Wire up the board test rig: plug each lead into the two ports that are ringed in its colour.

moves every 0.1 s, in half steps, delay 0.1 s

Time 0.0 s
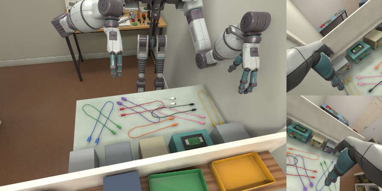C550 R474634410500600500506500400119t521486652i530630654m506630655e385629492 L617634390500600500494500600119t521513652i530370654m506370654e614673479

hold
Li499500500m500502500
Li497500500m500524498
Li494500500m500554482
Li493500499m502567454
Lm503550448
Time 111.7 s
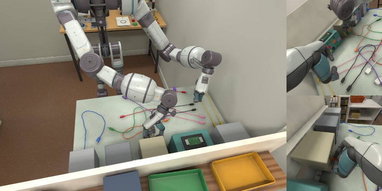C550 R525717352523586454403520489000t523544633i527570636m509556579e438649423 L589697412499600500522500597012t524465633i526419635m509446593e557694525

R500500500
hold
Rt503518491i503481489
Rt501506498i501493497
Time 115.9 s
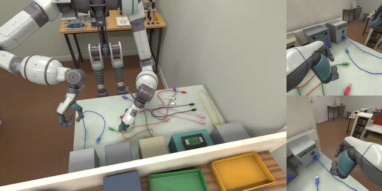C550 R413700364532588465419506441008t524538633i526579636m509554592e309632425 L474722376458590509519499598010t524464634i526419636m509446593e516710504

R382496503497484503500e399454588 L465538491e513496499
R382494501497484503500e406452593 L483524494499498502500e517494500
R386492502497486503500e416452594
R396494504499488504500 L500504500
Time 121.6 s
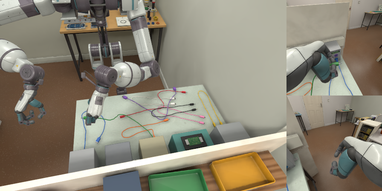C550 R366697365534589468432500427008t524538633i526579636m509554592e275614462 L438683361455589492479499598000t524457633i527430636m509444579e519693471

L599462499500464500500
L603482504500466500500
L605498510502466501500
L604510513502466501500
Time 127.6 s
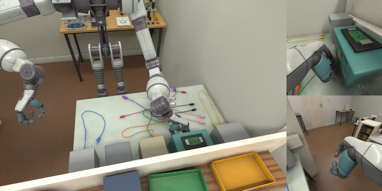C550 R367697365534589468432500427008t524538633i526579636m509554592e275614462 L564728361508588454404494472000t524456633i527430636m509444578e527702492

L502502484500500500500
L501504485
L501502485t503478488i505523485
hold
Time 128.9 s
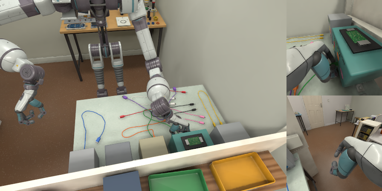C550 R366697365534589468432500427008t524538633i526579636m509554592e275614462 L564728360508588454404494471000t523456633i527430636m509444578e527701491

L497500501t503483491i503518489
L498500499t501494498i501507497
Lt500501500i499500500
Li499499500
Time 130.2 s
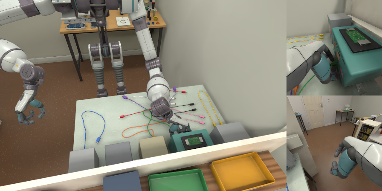C550 R367697365534589468432500427008t524538633i526579636m509554592e275614462 L564728360508588454404494472010t523464633i526421636m509446589e528701491

hold
Rt501499501i500501502
Rt501492509i498512512
Rt501475519i496531519
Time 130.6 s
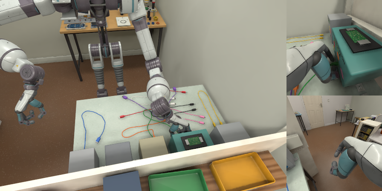C550 R367697365534589468432500427009t524538634i526579637m509554592e275614462 L564728360508588454404494472008t524462633i526421635m509445592e528701491

Rt501462519i496543515
Rt498461510i498536505
Rt498473501i500517499
Rt497486498i500507498
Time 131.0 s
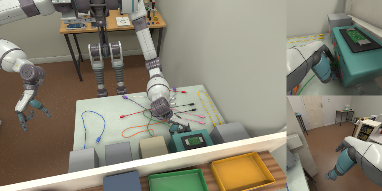C550 R367697365534589468432500427073t524497654i522625654m509554592e275614462 L564728360508588454404494472008t524462633i526421635m509445592e528701491

Rt498493498
hold
R509502505499502497500t499505501i500495501 L498492506t500504500i499496500
R525504518498504493500t500509501i500491502 L495474519
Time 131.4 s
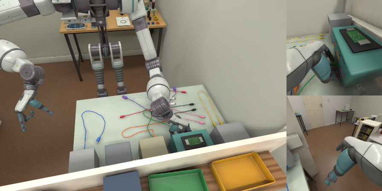C550 R367697365534589468432500427084t522487652i522629653m509554592e275614462 L564728360508588454404494472008t524462633i526421635m509445592e528701491

R544506531498508489500t500512501i500490501 L493458531500504500500
R557508541496512483500t500512500i500491500 L491450541502512501500i500499500e526504538
R568510547492516480500t500511500i500491500 L485452539504524501500
R573512551491518478500t500511500i500490500e525532467 L478460530504532500500
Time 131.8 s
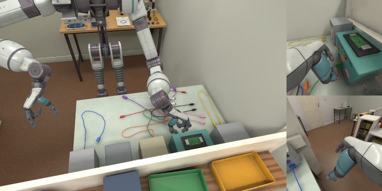C550 R376699371540584464427505432063t522501653i522616655m509554592e276617459 L562720366506589454403494477014t524466633i526417635m509445592e530702495

R577512552491518478500t500511500i500489500e529538462 L469472520504538500500
R575512550489516479500t500511500i500489500e534546459 L465476515506540500500
R577516552489516479500t500510500i500489500e541558460 L462478511506540502500
R578514553486516480500t500509500i500489500e544576467 L460478509506540502500
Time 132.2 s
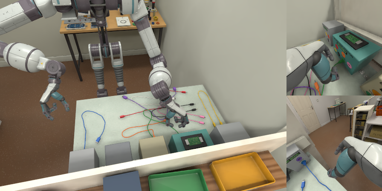C550 R391700381547575453421512440044t522514653i522603655m509554592e282625452 L555714371495590457400495502014t524466633i526417635m509445592e537702504

R574512549485514482500t499509500i500489500e548592481 L461480507504538501500
R565514543487512484500t500509500i501489500e546604498 L467486507504534500500
R556514538488512487500t500509500i501489500e542610514 L470490506503530499500
R558512539488512487500t500509500i500495500e547622528 L471486504503530499500
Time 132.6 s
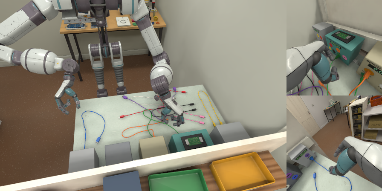C550 R405702390550564442417516447026t521525653i522589655m509554592e291642448 L548711372485592463404495526014t524466633i526417635m509445592e543700508

R564512545483512487500t500503500i500496500e561634538 L466484504504532500500
R569514549483514487500t500504500e569636543 L462486505504536500500
R568514547483514489500t500505499i501493499e576624543 L458486504503538499500
R562510540485510490500t500501500i500499500e570602541 L457486501503540499500
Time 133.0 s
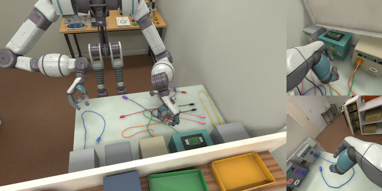C550 R418704399550553432414519453018t521531654i523584655m509554592e302667455 L540708373479593469412496548014t524466633i526417635m509445592e548698510

R549512533t500501500e556582540 L455488500504540500500
R533508521494502498500t500499500e538560536 L456488498504540500500
R517502511e521536529 L454490498503538499500
Re509518521 L455490496501538496500
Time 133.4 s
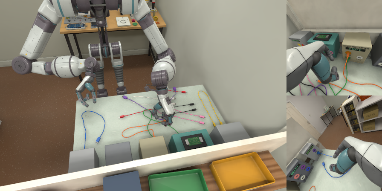C550 R427705405549548427413519455015t521533653i523583655m509554592e314684462 L531705374473594479428496570014t524466633i526417635m509445592e553695510

R502500501 L453492493501540496500
L453496493503540497500
L454498491503540499500
L453496489501538498500
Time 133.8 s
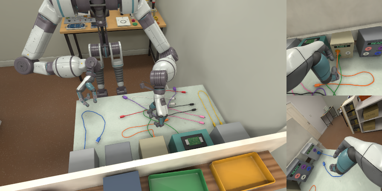C550 R428705405549547427413519454015t521533653i523583655m509554592e315687465 L521704373472595488450496586014t524466633i526417635m509445592e556691508

L455498490501538498500
L453498489501538496500
L454500487501540496500
L454500487501540496500
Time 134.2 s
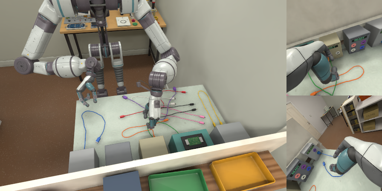C550 R428705405549547427413519454015t521533653i523583655m509554592e315687465 L512703371473596496474497597014t524466633i526417635m509445592e558688503

L456500488501540498500
L453498489499538497500
L453500489499538497500
L461500490499532497500
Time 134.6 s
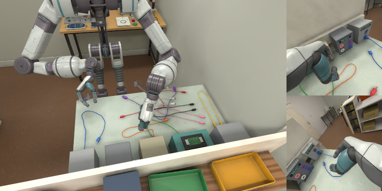C550 R428705405549547427413519454015t521533653i523583655m509554592e315687465 L502703369476597504502497600014t524466633i526417635m509445592e558685496

L479500494
hold
hold
hold
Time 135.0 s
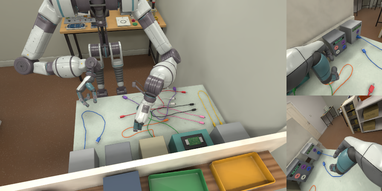C550 R428705405549547427413519454015t521533653i523583655m509554592e315687465 L498704368477597506513497599014t524466633i526417635m509445592e557684492

L482500496499516497500
L463500490499532497500
L452500486498540495500
L451502488497538497500
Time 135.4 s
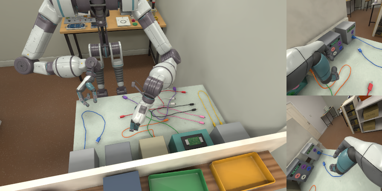C550 R428705405549547427413519454015t521533653i523583655m509554592e315687465 L494703367480598508526497597014t524466633i526417635m509445592e556683490

L451502488497538497500
L453502489499540497500
L454502487497540497500
L454506487497538497500
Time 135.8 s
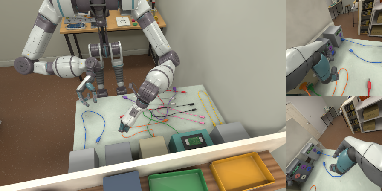C550 R428705405549547427413519454015t521533653i523583655m509554592e315687465 L484704365485598512551498586014t524466633i526417635m509445592e553680481

L453510489497538497500
L454510487496538499500
L456512488496540499500
L456512486496540499500
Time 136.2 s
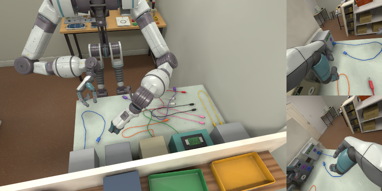C550 R428705405549547427413519454015t521533653i523583655m509554592e315687465 L475706362491599512572498569014t524466633i526417635m509445592e547678473

L456514486496538499500
L456516486496538499500
L457520488496538499500
L460520487494538498500
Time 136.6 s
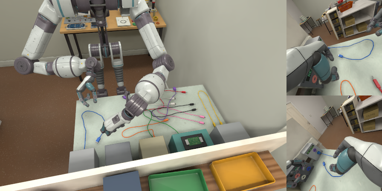C550 R428705405549547427413519454015t521533653i523583655m509554592e315687465 L467709360496599511588499547014t524466633i526417635m509445592e540676464

L461522485494538500500
L459522485496540500500
L461522485496538500500
L460524487496538500500
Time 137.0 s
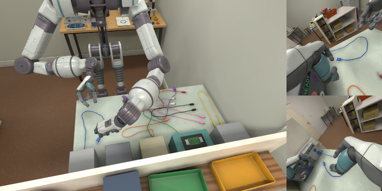C550 R428705405549547427413519454015t521533653i523583655m509554592e315687465 L458713357499600509598499521014t524466633i526417635m509445592e532674456

L462526488496538500500
L464526489494540500500
L464528489494540500500
L464528489496538500500e449474464
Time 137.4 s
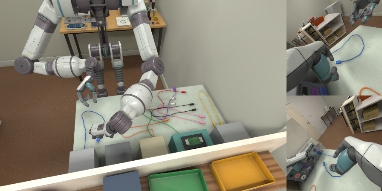C550 R428705405549547427413519454015t521533653i523583655m509554592e315687465 L451719354500600505600500493014t524466633i526417635m509445592e522671449

L461534490496536500500
L461536490496532500500
L463540495497522501500
L470534495
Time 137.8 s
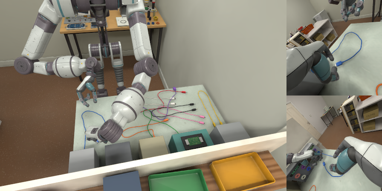C550 R428706405549547427413519454015t521533653i523583655m509554592e315687465 L443726352500600502595500470014t524466633i526417635m509445592e510666442

R500500500 L482522497500504500500
L492510499
L498500499498500499500
hold
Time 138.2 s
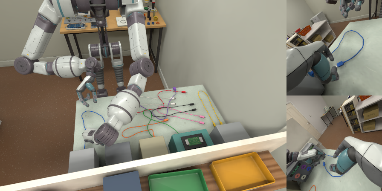C550 R428705405549547427413519454015t521533653i523583655m509554592e315687465 L440730352500600502594500467014t524466633i526417635m509445592e504665440

L502502501
hold
hold
L502510507500502500500
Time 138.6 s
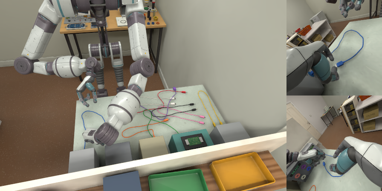C550 R428706405549547427413519454015t521533653i523583655m509554592e315686465 L440730352500600501594500467014t524466633i526417635m509445592e505666440

L502520511500504500500
L502528511500504500500
L502526507500504500500
L501524503
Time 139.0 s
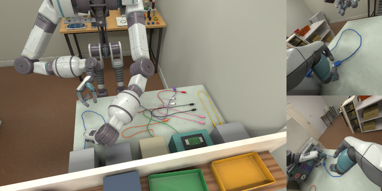C550 R428706405549547427413519454015t521533653i523583655m509554592e315687465 L440734353501600501594500465014t524466633i526417635m509445592e505667441

L499520502
L500510500
L500506500
Lt500498500i500501501
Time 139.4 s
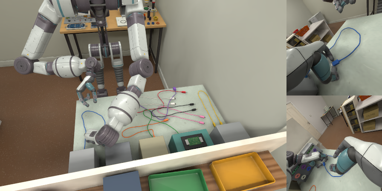C550 R427705405549547427413519454015t521533653i523583655m509554592e315686465 L440737354501600501593500464014t524466633i526418635m509445592e503668441

Lt500495500i500504501
hold
Li500504501
Li500504501
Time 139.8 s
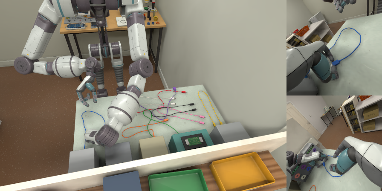C550 R427706405549547427413519454015t521533653i523583655m509554592e315686465 L440737354500600502593500464008t524462633i526421635m509445592e503668441

Lt500499500i500504501
Lt500499500i500504501
Lt500497500i500504501
Lt500501500i500500501
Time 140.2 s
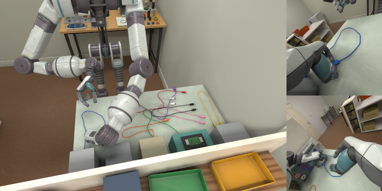C550 R427706405549547427413519454015t521533653i523583655m509554592e315686465 L440737354500600502593500464005t524461633i527425635m509445592e503668441

Lt500498499i500502499m500500499
Lt501495498i501504498m500501496
Lt501494497
Lt501493498i501506498m500500496
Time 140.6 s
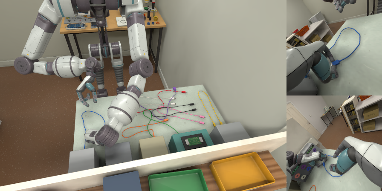C550 R428706405549547427413519454015t521533653i523583655m509554592e315686465 L440737354501600502593500464003t524460633i527426634m509446590e503668441

Lm500500496
Lm500500496
Lm500500496
hold
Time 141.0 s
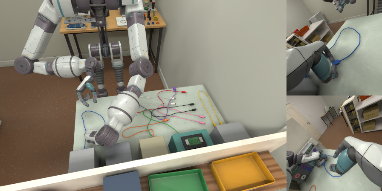C550 R428705405549547427413519454015t521533653i523583655m509554592e315686465 L440737354500600501593500464002t524459633i527427634m509446585e503668441

Lm500500496
L502496501
L502480501m500500496
L503470503500492500500
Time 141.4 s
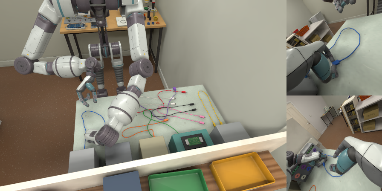C550 R427706405549547427413519454015t521533653i523583655m509554592e315686465 L440736354501600502593500464002t524459633i527426635m509446581e503668441

L505468508500480500500m500499498
L511480517500468500500
L511484521500462500500
L513486522500462500500e560530546
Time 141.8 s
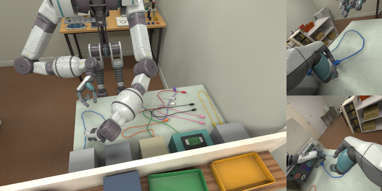C550 R427706405549547427413519454015t521533653i523583655m509554592e315686465 L442731356501600501598499479003t524459633i527426635m509445579e510671445

L511488521501462503500
L513492522501462503500
L512494524500462500500
R505504493e508510507 L514494525500462500500
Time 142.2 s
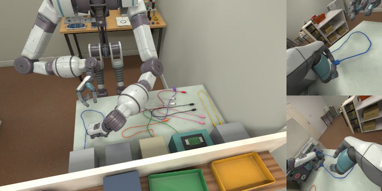C550 R428706405549547427413519454015t521533653i523583655m509554592e315686465 L444728360500600502600500506003t524459633i527426635m509445579e521677454

R516512480e519524518 L514494525500462500500
R525526467e534540530 L514498525500460500500
R534534455e545552538 L512498524500462500500
R541540447e559560548 L512496524499462502500
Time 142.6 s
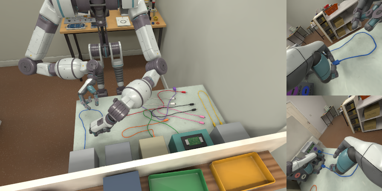C550 R431709400549548427413519454015t521533653i523583655m509554592e318690468 L447727365500600502594500533003t524459633i527426635m509445579e529683464

R546546440e574568560 L515496523500462500500
R543548441e579564564 L515496523500464500500
R538550450e575558562 L513498522500466500500
R527542461e560540546 L508498518500476500500
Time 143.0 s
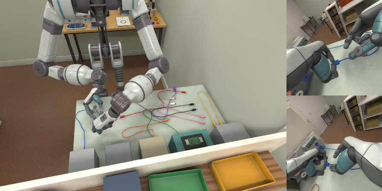C550 R440718389549548427413519454015t521533653i523583655m509554592e331703478 L450726369499600502583500556003t524459633i527426635m509445579e534687473

R519536473 L505500510500488500500
R510526485 L503500503
R505514491
R501506496
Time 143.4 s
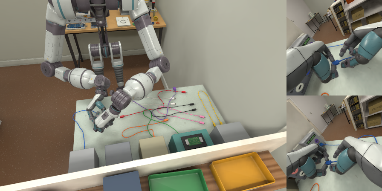C550 R444724384549547427413519454015t521533653i523583655m509554592e340708484 L451726371498600501578500563003t524459633i527426635m509445579e536690478

hold
hold
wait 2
R504502495501500492500e505504510
R508504490503500486500e509510521
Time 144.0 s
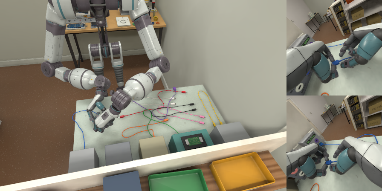C550 R444725384549547427413519454015t521533653i523583655m509554592e340708484 L451726371498600501578500563003t524459633i527426635m509445579e536690478

R511506487503498482500e514512526
R511506487503498482500e514512526
R509502486500498487500e517512523
R509498486e522510517
